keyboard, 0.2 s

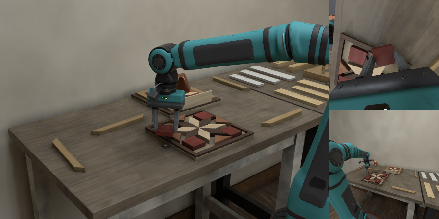R 5 548 1184, 0 100 -1, -98 0 21, 53. Base. Camera 615, 0 38 92, 100 0 0

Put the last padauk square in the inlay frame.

> d2 w22 e8 x10
